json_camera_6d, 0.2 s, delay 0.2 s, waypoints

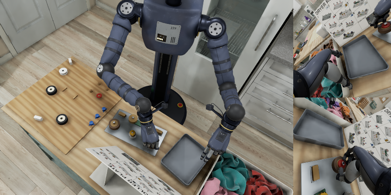R 27 223 1098, -5 57 82, 36 77 -52, 16, tips 17 25 106, 17 67 108, 6 43 75, -10 40 66, -21 39 60. L 289 236 1022, -5 57 82, 54 -68 50, 96, tips 15 12 123, 24 -105 124, 6 -106 125, -10 -40 66, -21 -39 60. Base. Camera 1075, 5 -57 -82
{"right": {"position": [0.027, 0.223, 1.098], "rotation": [0.933, -0.268, 0.241, 0.357, 0.774, -0.523], "gripper": 0.016, "thumb": [0.017, 0.025, 0.106], "index": [0.017, 0.067, 0.108], "middle": [0.006, 0.043, 0.075], "ring": [-0.010, 0.040, 0.066], "little": [-0.021, 0.039, 0.060]}, "left": {"position": [0.289, 0.236, 1.022], "rotation": [-0.843, -0.464, 0.273, 0.536, -0.677, 0.504], "gripper": 0.096, "thumb": [0.015, 0.012, 0.123], "index": [0.024, -0.105, 0.124], "middle": [0.006, -0.106, 0.125], "ring": [-0.010, -0.040, 0.066], "little": [-0.021, -0.039, 0.060]}, "base": [0.000, 0.000, 0.000]}

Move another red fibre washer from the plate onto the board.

{"right": {"position": [0.027, 0.219, 1.093], "rotation": [0.932, -0.268, 0.244, 0.359, 0.774, -0.522], "gripper": 0.000, "thumb": [0.017, 0.027, 0.106], "index": [0.018, 0.062, 0.107], "middle": [0.006, 0.043, 0.069], "ring": [-0.010, 0.040, 0.061], "little": [-0.021, 0.039, 0.056]}, "left": {"position": [0.288, 0.236, 1.022], "rotation": [-0.845, -0.458, 0.274, 0.532, -0.678, 0.507], "gripper": 0.096, "thumb": [0.015, 0.012, 0.123], "index": [0.023, -0.106, 0.124], "middle": [0.006, -0.106, 0.125], "ring": [-0.010, -0.041, 0.067], "little": [-0.022, -0.039, 0.059]}, "base": [0.000, 0.000, 0.000]}
